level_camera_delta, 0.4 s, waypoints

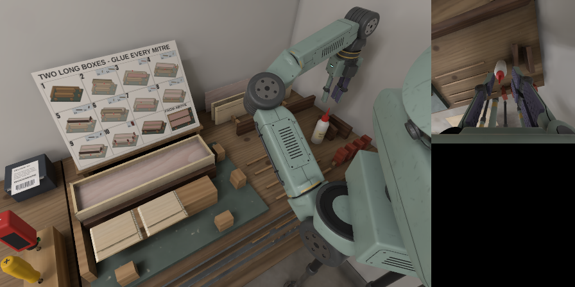R 402 496 714, 0 100 -1, 98 1 20, 34. Base. Camera 693, -1 71 70, 100 1 0

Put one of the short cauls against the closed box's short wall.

R539579520501486500500 B500500500
